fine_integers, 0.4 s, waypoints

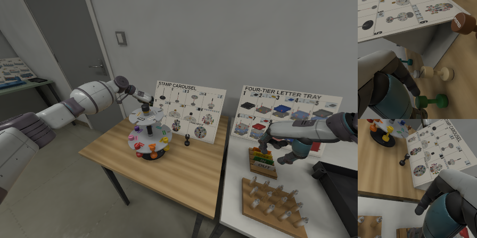R 621 -162 168, 10 -5 -99, 50 87 1, 16, tips 21 33 153, 23 83 154, 9 55 93. L 919 538 72, 63 10 -77, -16 99 0, 14, tips 21 -34 153, 23 -82 155, 8 -54 93. Base. Head 22 35. Camera 256 34 498, 76 31 -57, 38 -92 0
62145,-16238,16777,7872,29259,-356,1568,2108,3286,15310,2283,8323,15434,883,5465,9258,91857,53820,7231,-2009,24378,667,1412,2133,-3354,15350,2306,-8212,15495,808,-5400,9279,0,0,0,3916,6095

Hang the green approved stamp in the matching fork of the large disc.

62112,-16254,16799,7871,29260,-353,1564,2128,3275,15313,2278,8309,15430,877,5495,9188,91917,53895,7045,-2013,24383,678,0,2206,-4605,15109,2469,-6991,15261,852,-5400,9134,-12,-10,-1,3916,6095
